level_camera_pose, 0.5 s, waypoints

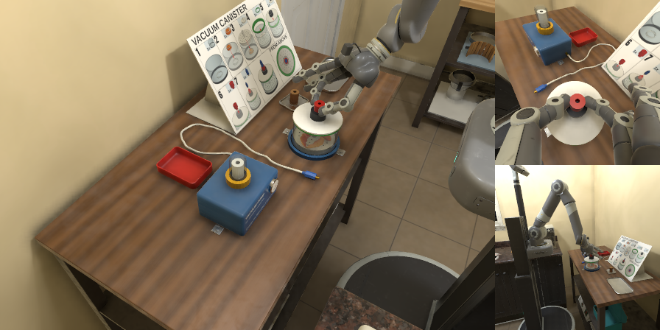R 195 636 819, -69 69 -24, -37 -5 93, 20, tips 0 -23 175, 30 98 175, 0 20 177, -30 99 175. Base. Camera 776, 0 73 68, 100 0 0
R549659455431569476463495593020t500500500i500500500m500500500r500500500 B500500500

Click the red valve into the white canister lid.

R549663455432569476463495593005t500522490i500497501m500467484
